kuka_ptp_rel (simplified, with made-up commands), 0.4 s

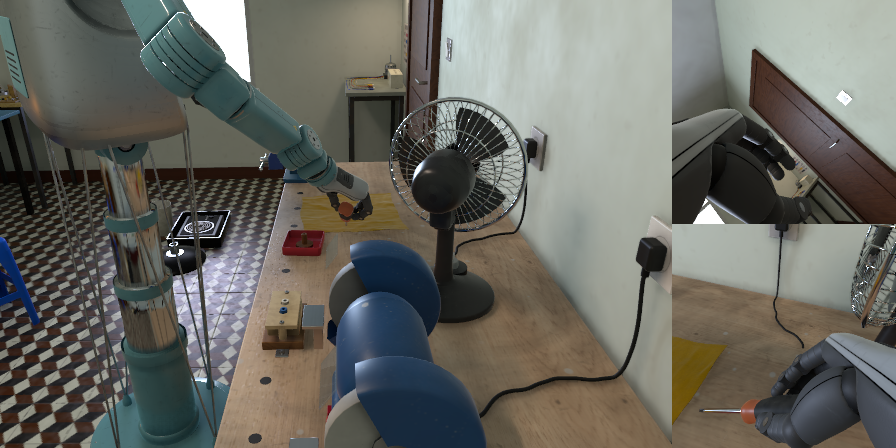R joints -25 65 -17 96 17 -16 104, 334 -440 128, 25 49 -83, 74 -65 -15, 21, tips 20 29 124, 21 64 125, 4 66 125. L joints 32 57 -98 118 -55 -94 114, 381 298 253, 71 25 -65, -64 -13 -75, 31, tips 15 -24 124, 21 -70 126, 4 -70 125. Torso joints 597. Base. Camera -322 -1303 577, 54 74 -41, 80 -59 -2

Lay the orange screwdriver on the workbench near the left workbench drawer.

R: PTP_REL {A1 0.42, A2 -18.89, A3 11.51, A4 -7.78, A5 -8.79, A6 7.17, A7 -0.86}
R: GRIP(5.7)
L: PTP_REL {A1 0.03, A2 -0.02, A3 0.03, A4 -0.06, A5 0.06, A6 0.07, A7 0.02}
L: GRIP(30.9)
